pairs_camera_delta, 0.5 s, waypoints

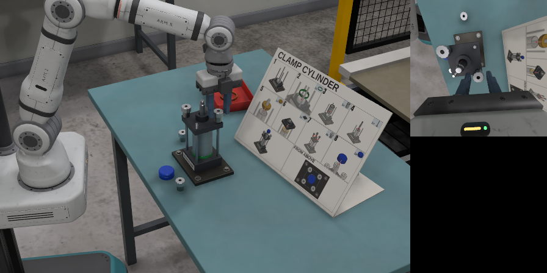R 36 -68 1534, 0 81 58, 91 -24 34, 35. Camera 1027, 0 -81 -58

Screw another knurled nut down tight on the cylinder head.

position x=-1 y=+0 z=+0 rotation rx=+0.1 ry=-36.6 rz=-26.0 grip=-22
